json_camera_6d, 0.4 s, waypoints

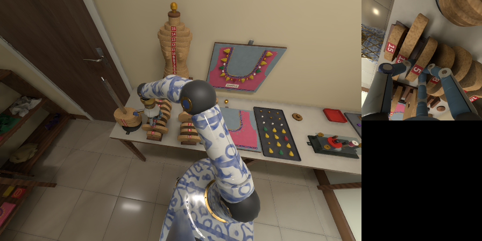R -164 -3 774, 0 53 85, 15 -84 53, 12, tips 0 -23 146, 1 7 145, -10 7 142. Base. Camera 744, 0 -53 -85
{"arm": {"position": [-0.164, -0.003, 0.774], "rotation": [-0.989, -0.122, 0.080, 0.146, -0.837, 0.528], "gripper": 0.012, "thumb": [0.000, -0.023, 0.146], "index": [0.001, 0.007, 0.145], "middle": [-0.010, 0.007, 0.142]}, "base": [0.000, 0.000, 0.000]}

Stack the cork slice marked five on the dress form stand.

{"arm": {"position": [-0.164, -0.006, 0.769], "rotation": [-0.989, -0.123, 0.081, 0.147, -0.837, 0.527], "gripper": 0.011, "thumb": [0.000, 0.003, 0.133], "index": [-0.021, -0.013, 0.122], "middle": [0.010, -0.006, 0.127]}, "base": [0.000, 0.000, 0.000]}
